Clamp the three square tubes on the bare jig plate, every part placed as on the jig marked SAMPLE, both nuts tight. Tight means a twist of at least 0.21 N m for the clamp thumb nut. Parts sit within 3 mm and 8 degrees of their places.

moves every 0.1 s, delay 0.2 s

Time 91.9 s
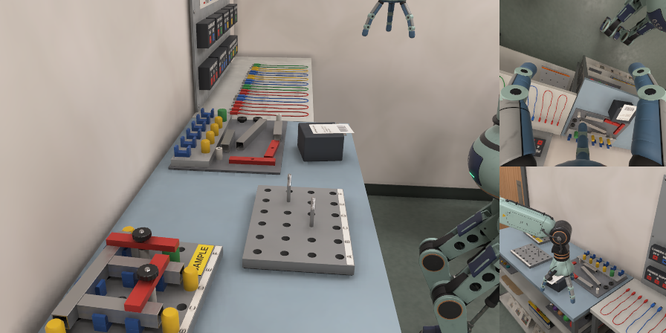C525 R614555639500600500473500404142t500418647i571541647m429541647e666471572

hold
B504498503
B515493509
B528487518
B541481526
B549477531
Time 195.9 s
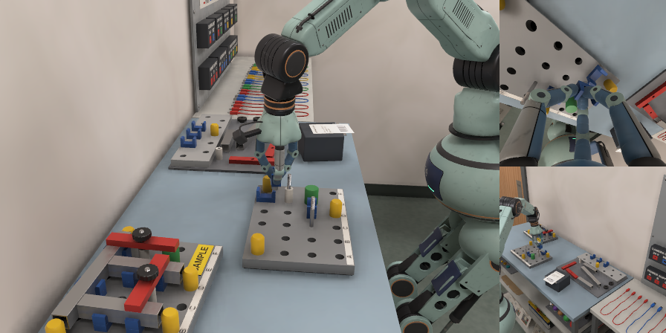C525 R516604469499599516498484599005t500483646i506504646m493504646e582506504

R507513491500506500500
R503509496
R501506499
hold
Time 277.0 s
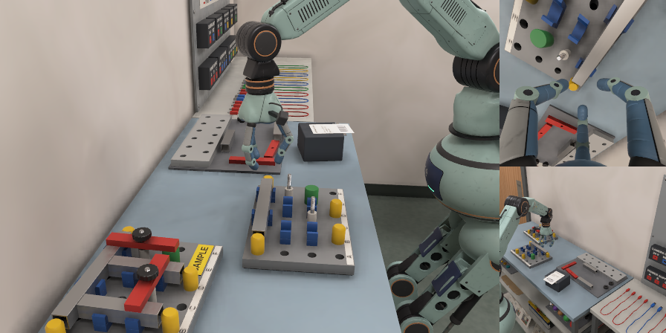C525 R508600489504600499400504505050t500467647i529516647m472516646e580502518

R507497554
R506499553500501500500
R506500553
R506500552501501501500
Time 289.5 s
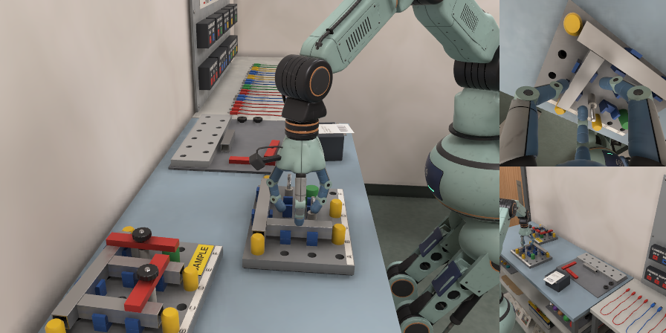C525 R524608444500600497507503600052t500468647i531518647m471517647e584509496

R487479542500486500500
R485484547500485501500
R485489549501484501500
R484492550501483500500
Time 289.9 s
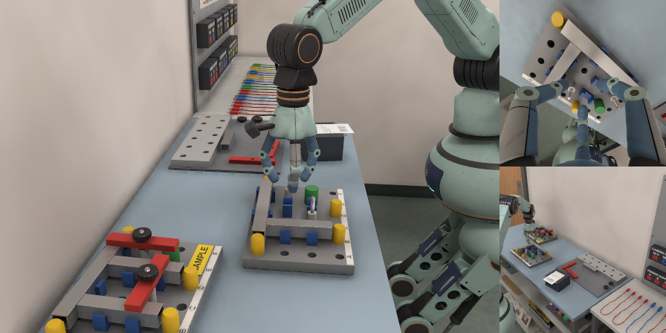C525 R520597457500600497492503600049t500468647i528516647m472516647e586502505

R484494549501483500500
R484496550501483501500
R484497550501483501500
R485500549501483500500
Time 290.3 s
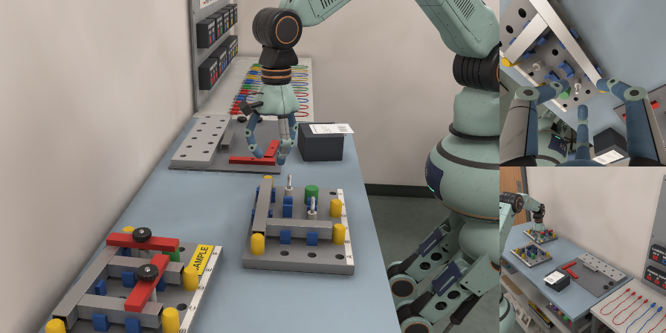C525 R513593478500600497467503594049t500468647i528516647m472516647e585497515

R484501551501483500500
R484501550501484501500
R484502550501483501500
R484504549501483501500
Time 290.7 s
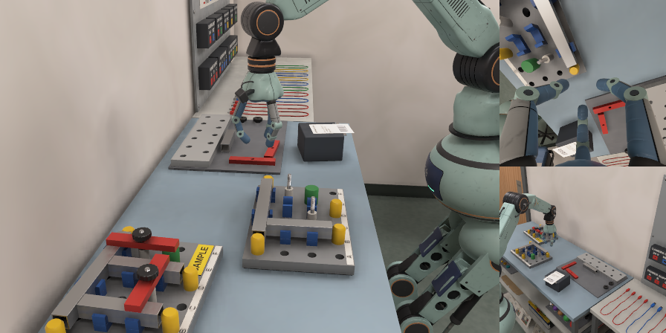C525 R506593500500600498444502583049t500468647i528516647m472516647e583496525

R484505550501483500500
R484506550501483500500
R484507549501483501500
R485508549500484501500
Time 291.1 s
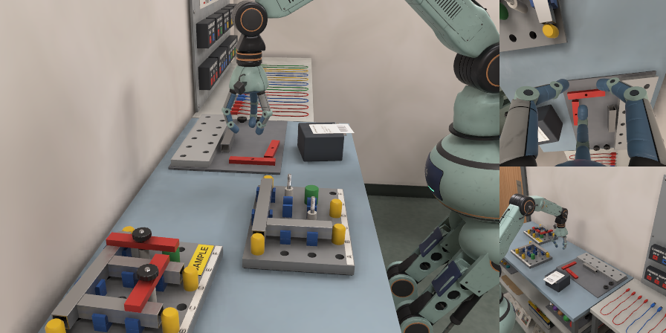C525 R500594522500600499425501566049t500468647i528516647m472516647e580499533

R485509549500484501500
R485511548501484501500
R484513549501483500500
R485515548501484500500
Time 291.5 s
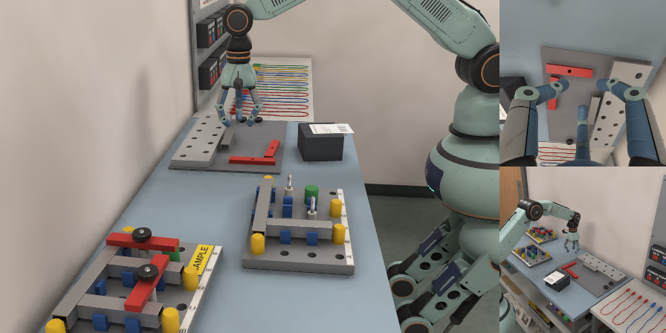C525 R493597544499600498411500546049t500468647i528516647m472516647e575504542

R486518545501485501500
R487519539501487501500
R490520532501489501500
R493519522501492501500
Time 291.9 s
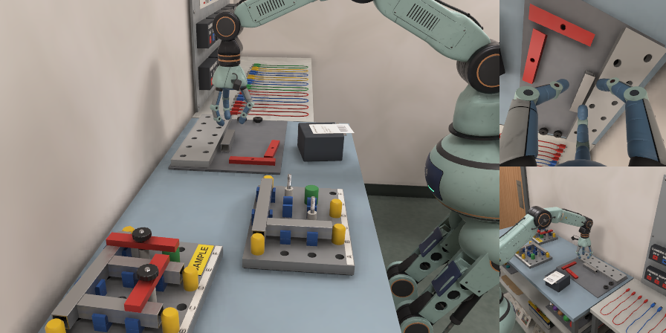C525 R487604565499600499403500523049t500468647i528516647m472516647e569514552

R496517513501496500500
R498512506501498500500
R499508502
R500504500
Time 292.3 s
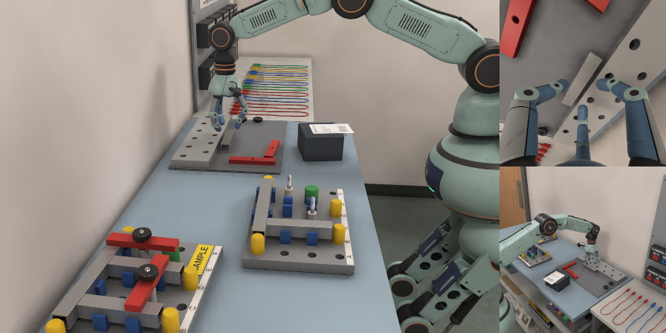C525 R483612575499600500401499511049t500468647i528516647m472516647e565523557

hold
hold
hold
hold
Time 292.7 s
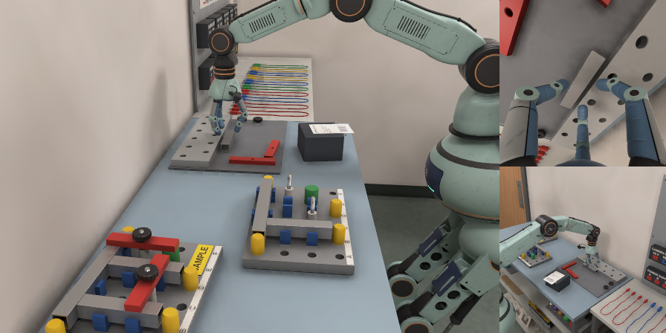C525 R483614576499600500401499510049t500468647i528516647m472516647e564524557

R499503500
R499506500
R500509500499500500500
R500509500
R500508500
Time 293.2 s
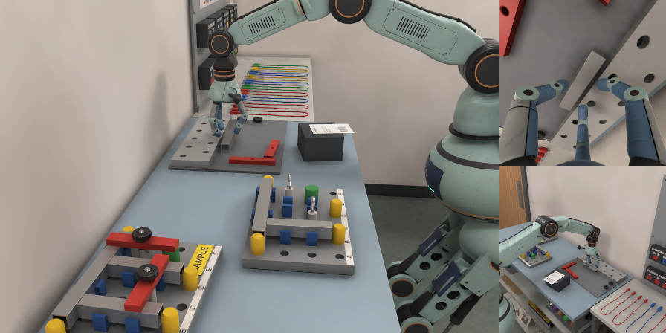C525 R483616576499600500401499510049t500468647i528516647m472516647e564525557

R500505500
R500503500
hold
R501501500
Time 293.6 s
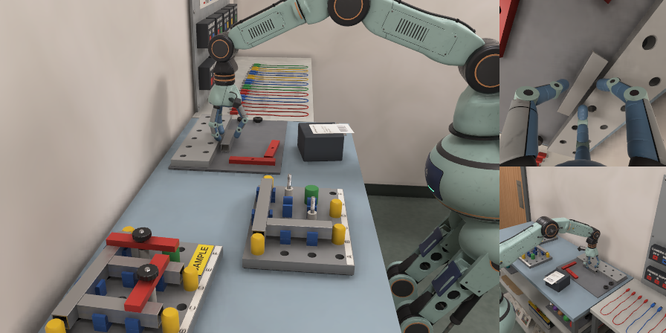C525 R483619576499600499401499510049t500468647i528516647m472516647e563527558

R502500500
R504500499
R505500499
R506500499
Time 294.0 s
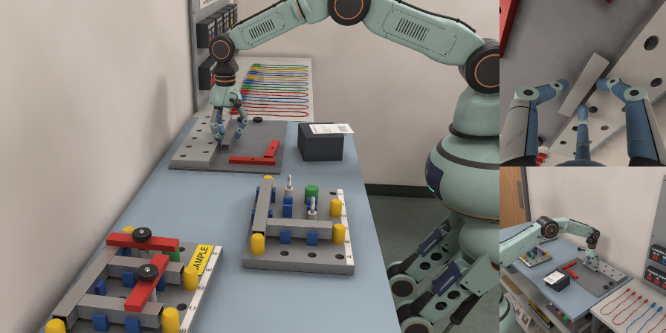C525 R484619576499600499401499510049t500468647i528516647m472516647e564526558

R506500500
R507500500i499499499
R507500499
R505500499
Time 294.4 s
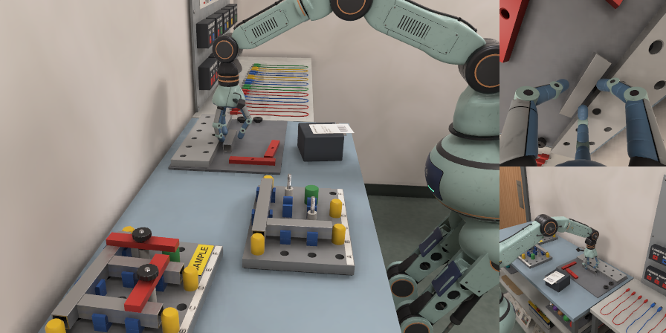C525 R486619575499600499401499510049t500468647i528517647m472517647e565524558

Rm501499499
R501499500
R501497500
R500493500
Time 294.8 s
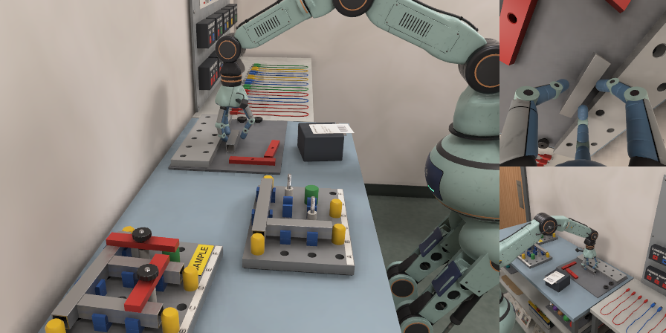C525 R488619575499600499401499510048t500468647i527516646m472516647e566521557

R499491500
R498494500
R497498500
hold
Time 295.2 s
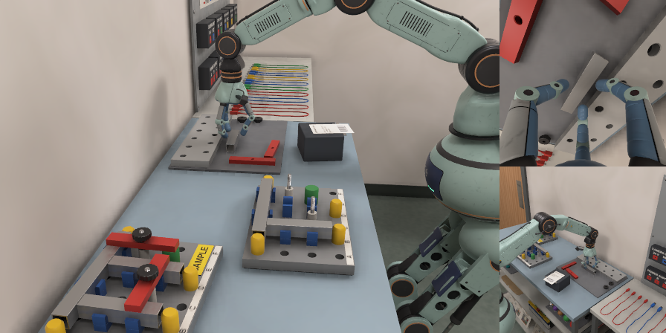C525 R488616575499600499401499510048t500468647i527516646m473516646e566520557

hold
hold
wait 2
R499503501501500501500
R499506501
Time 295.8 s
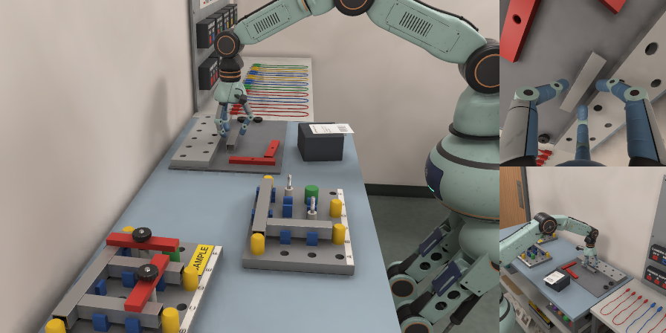C525 R487616575499600499401499510048t500468647i527516646m473516646e566521557

R499508501
R500508501500499500500
R500507500
R500506500
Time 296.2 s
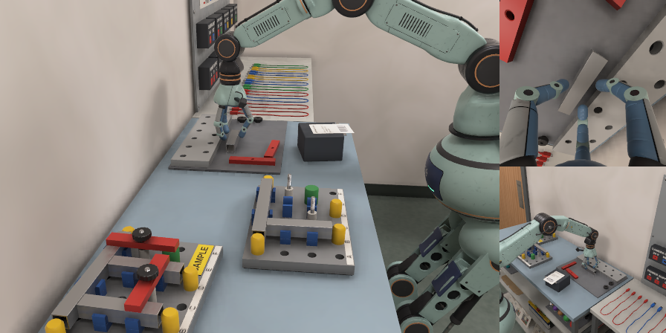C525 R487619575498600500401498510048t500468647i527516646m473516646e566522557

R500504500
R500502500
R500501500
hold
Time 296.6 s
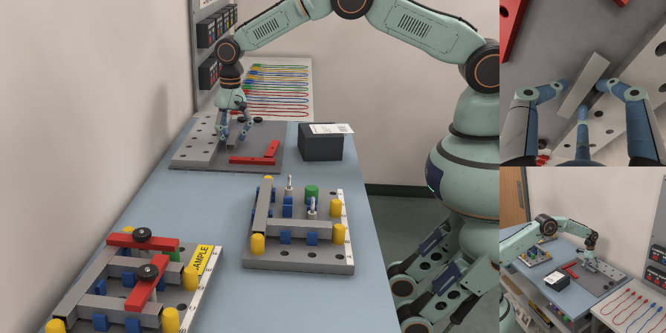C525 R487621576498600500400498509048t500468647i527516646m473516646e565523557

hold
Rt500505500i496498501m503498501
hold
Rt500505500i496498500m504498500
Rt500505500i495497500m505497500
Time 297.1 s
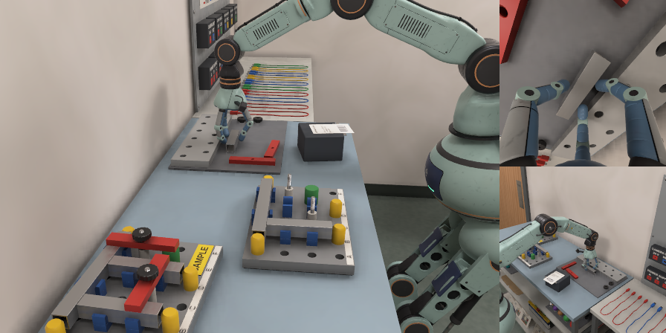C525 R487621576498600500400498509044t500470647i526515647m474515647e565523557

Rt500505500i495497500m505497500
Rt500500499i495497500m504497500
Rt500499499i495497499m501500499
Ri494496499
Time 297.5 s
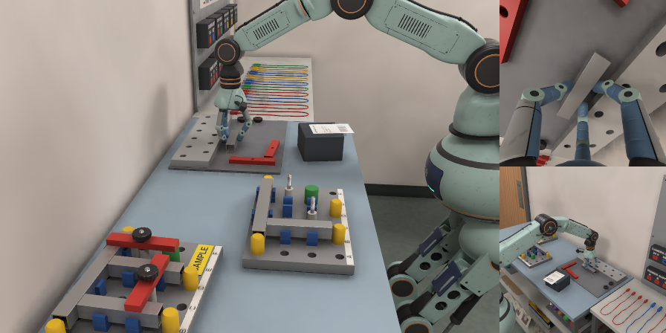C525 R487621576498600500400498509034t500474647i521513647m479513647e565523557

Rm499500500
Ri495496499
Rt500503499i497497498m503498499
Rt500507498i494495496m508495497
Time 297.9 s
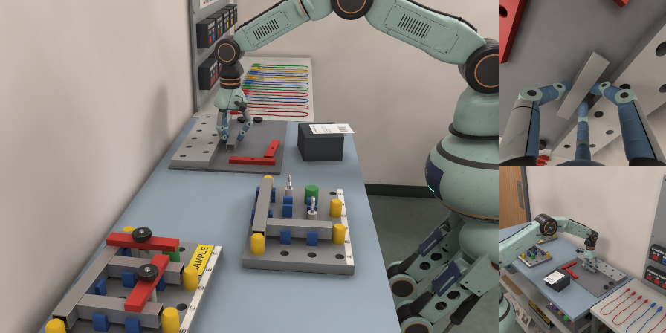C525 R487621575498600500400498509032t500472647i516511647m479512647e565523557

Rt500510496i491493494m511494495
R500498500i492493495m508495496
R500494500t500510497m504495498
R500490499i495492497m501495499
R501487498i496492497
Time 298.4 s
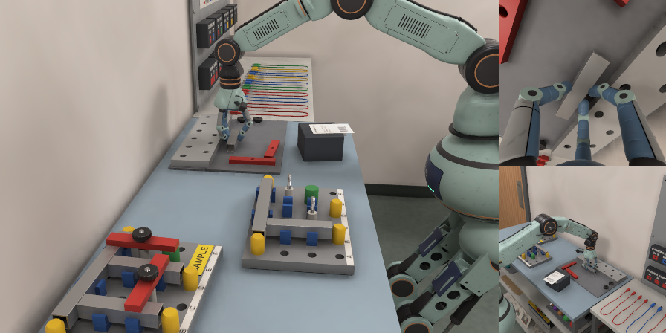C525 R487621576498600500400498509024t500473646i513510645m486510644e565523557

R503483493500497500500
R505480488500495500500
R508479479500492500500i497491497
R511478471501488499500
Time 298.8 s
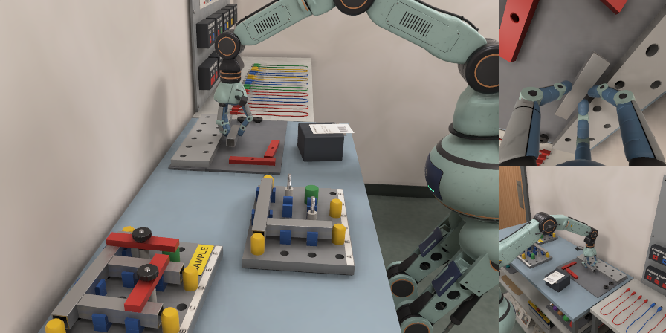C525 R487616574498600500400498507024t500473647i512510645m485509644e567519557

R513479462501485499500
R515481456500483499500i498491498m500495499
R517483454500482499500
R517485454500481499500
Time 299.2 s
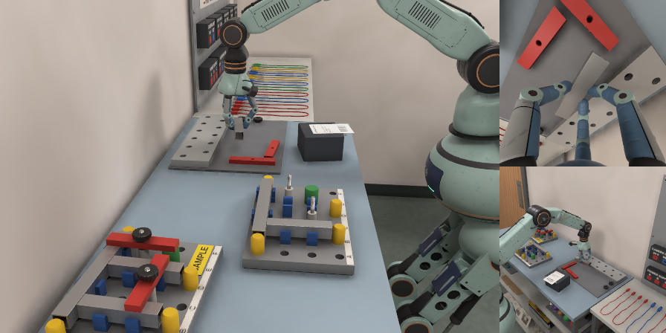C525 R492607562498600501400498491024t500473647i512509645m486509644e572509550

R517487454500481500500
R517489453500482499500
R517490453500482499500i498491497m499495499
R516492454500481499500
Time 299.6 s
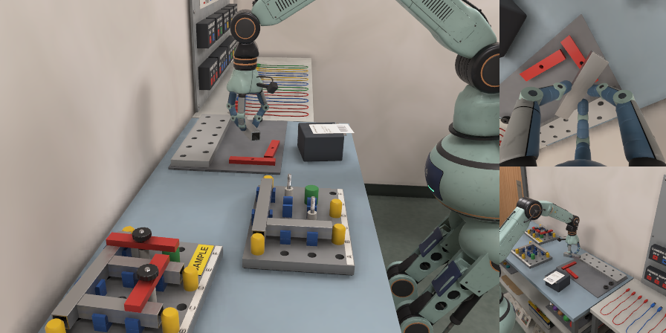C525 R499601542498600501407499463024t500473647i513509646m485509644e578500541

R517493454500481499500
R517494454500482499500
R517495453500482499500
R517496453501481499500
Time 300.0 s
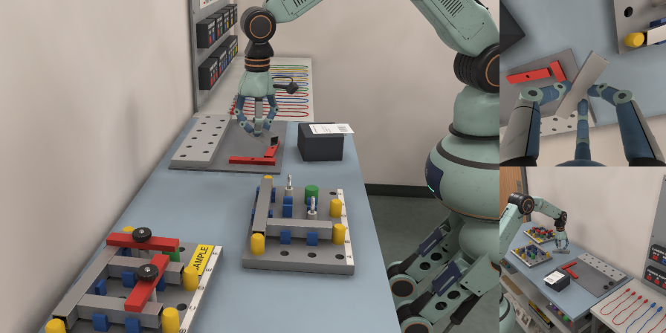C525 R506597521499600502421500439024t500472647i513509645m485509644e583495533

R516497454501481499500
R516499454500482499500t500512496m499495500
R517501454500482499500
R517502453500481499500
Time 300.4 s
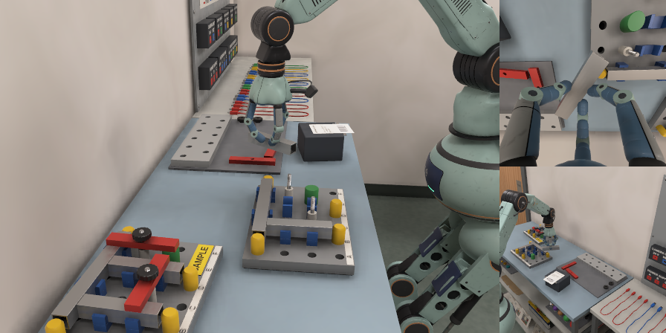C525 R513595501499600503441502419024t500472647i513509645m485509644e587493524

R517503453500481499500
R516506455500482499500
R514509460500484499500
R512512466499486499500
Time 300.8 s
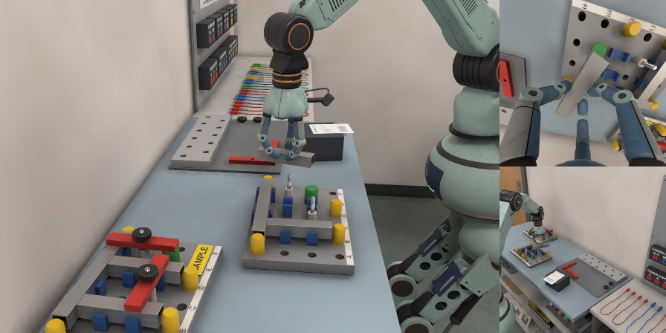C525 R520596480500600504466503406024t500472647i513509645m485509645e589494515

R509514475499490500500
R506514485500494500500
R503511492
R501507497
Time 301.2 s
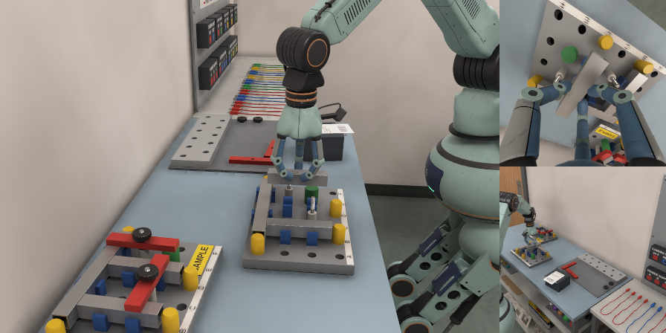C525 R525602465500600504486503401024t500472647i513509645m485509645e588498507

R500504500
hold
hold
hold
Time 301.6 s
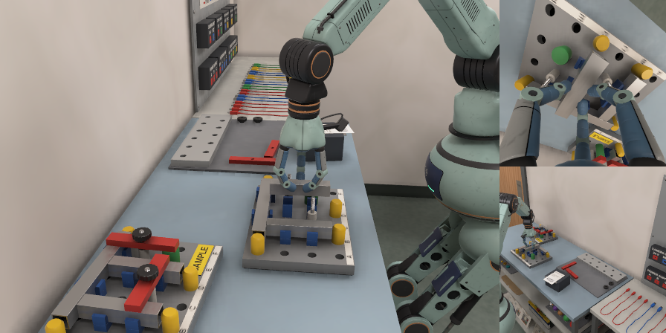C525 R526605463500600504489504401024t500472647i513509645m485509645e587500505

hold
R502502500500499501500
R503505500499498501500
R502506500t500512495i499492498
R501505500
R500505500
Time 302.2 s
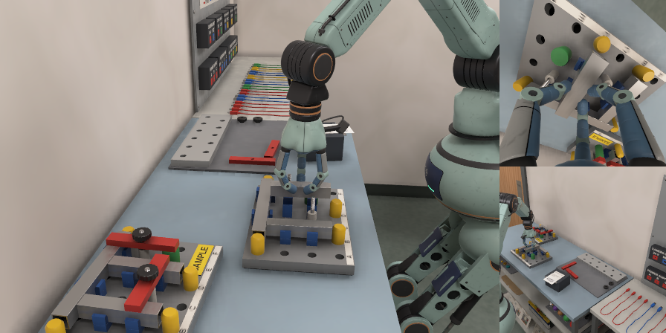C525 R527607463499600503490503401024t500472647i513509645m485509645e588499506

R500506500
R500507500
R500507500
R500507500
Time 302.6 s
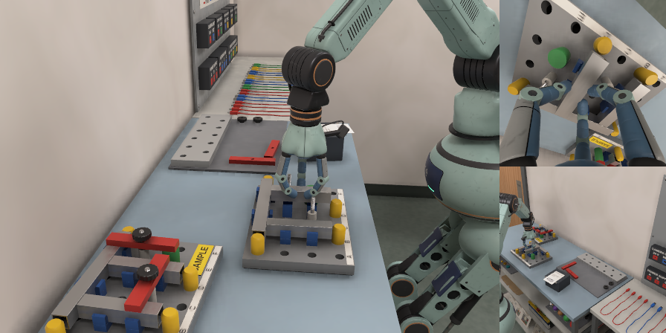C525 R527609463499600503491503400024t500473647i513509645m485509645e587500505

R500507500
R500506500
R500504500
hold
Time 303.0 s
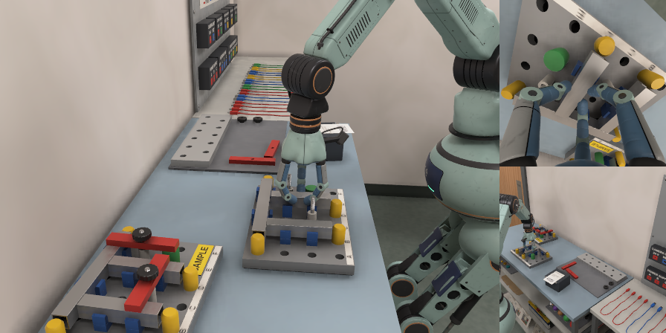C525 R527613463499600503491503400024t500473647i513509645m485509645e586502504

hold
R500501500t500509497i499495499m500496499
Rt500503499i500498500m500499500
Rt500499500i501501500m499501500
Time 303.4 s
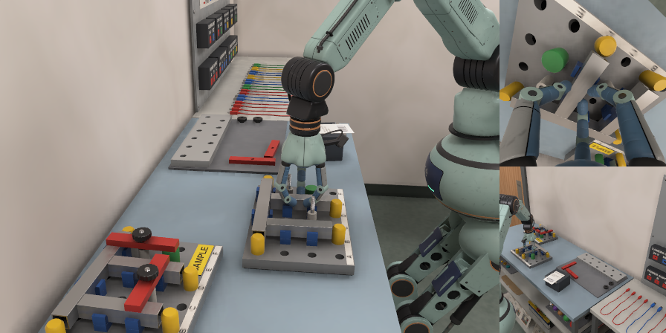C525 R527614463499600503491502400024t500472647i512509645m485509645e585502504

Rt500497500i503502500m497502500
Rt500496499i505503500m495503500
Rt500494499i516507501m488507501
Rt500497500i518508502m486508502
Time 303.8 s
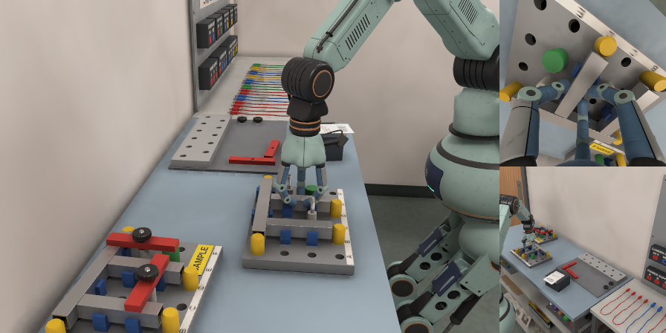C525 R527614463499600503491503400027t500469647i513509645m484509644e585502504

Rt500502500i519508502m486507502
R500501500i514507502m490506502
R500498500i511505502m493504502
R500494500m502499500
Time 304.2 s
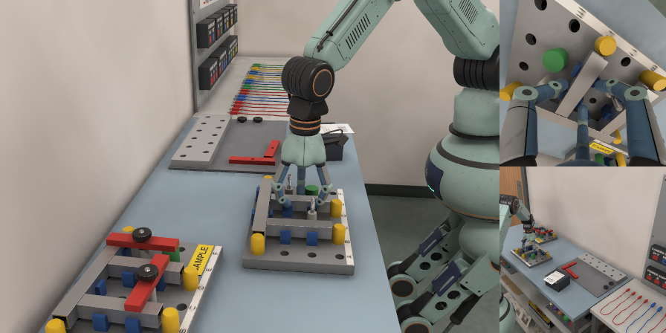C525 R527614463499600503491502400050t500467647i528516645m471517646e585502504

R500486501i498499501m505497500
R499480505i493497500
R495476514i492497500m503498500
R491476525
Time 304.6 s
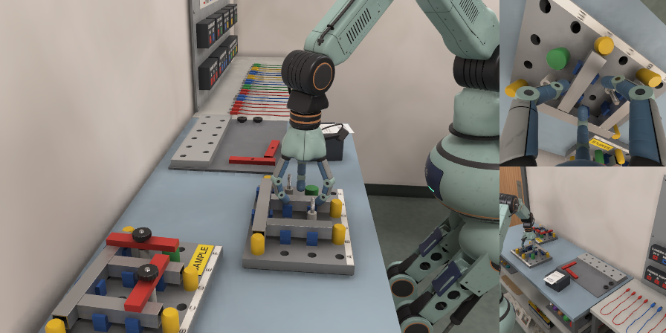C525 R527609463499600503491503400054t500469646i534519647m470517647e586501505

R487479536
R486486544i499499500
R485492547499500500500
R483495549
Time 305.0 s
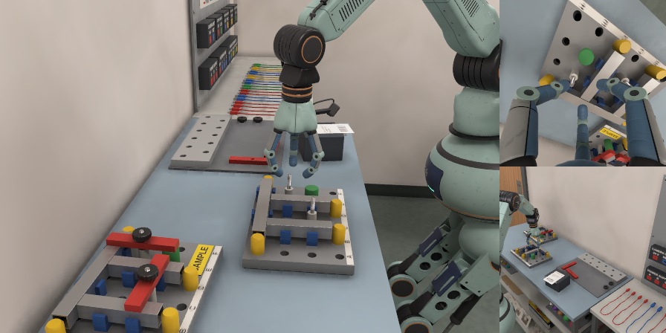C525 R523600476499600502491502400048t500469646i528516647m472516647e589495512

R484499549
R484502547500501499500
R484505547
R484507547500500500500
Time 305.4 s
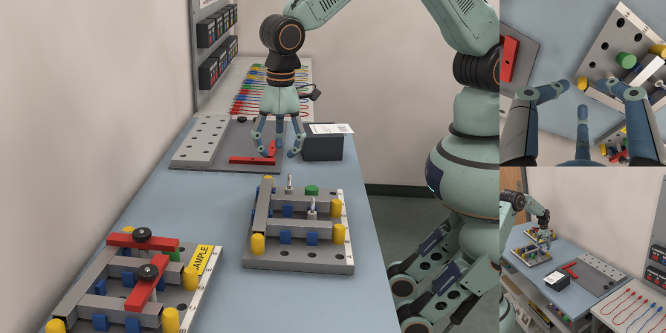C525 R516599497499600501490501400047t500469646i528516647m472516647e588493522

R484510548
R485513547500500500500
R485517545
R485520543499501500500
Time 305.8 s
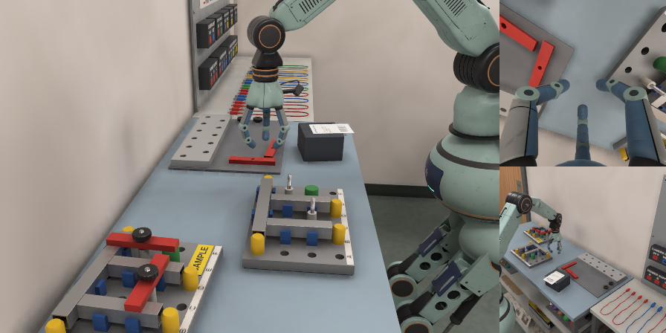C525 R509602518500600500490500400047t500469646i528516647m472516647e584495530

R488523536
R490524529
R494522518
R497519510
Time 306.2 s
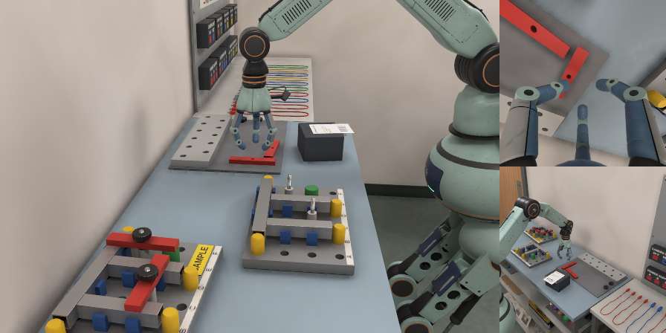C525 R504611535501600499489499401047t500469646i528516647m472516647e577501538

R499513504
R500508501
R500504499
R500502499
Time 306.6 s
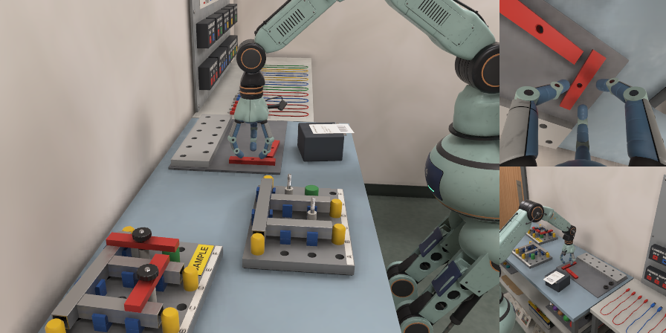C525 R502619539500600499489499401047t500469646i528516647m472516647e573506540

hold
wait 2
R500503500
R501506500
R501507500
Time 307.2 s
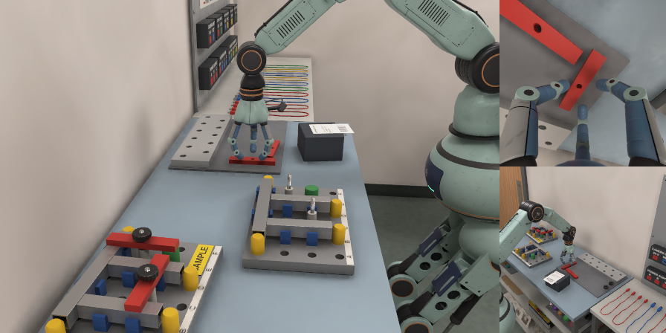C525 R502619539500600499489499401047t500469646i528516647m472516647e573506540

R500507500
R500507500
R500506500
R500504500
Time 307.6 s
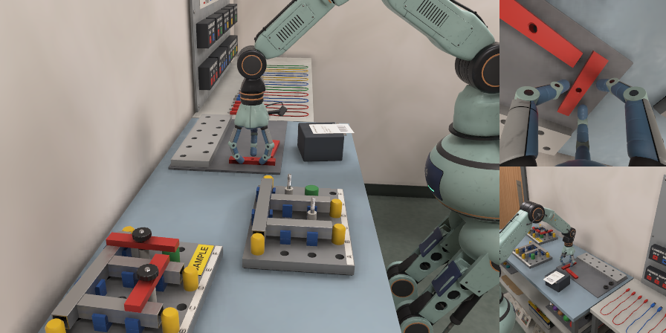C525 R503623539500600499489499401047t500469646i528516647m472516647e572508540

R500503500
hold
hold
Rt500505500i495497500m505498500
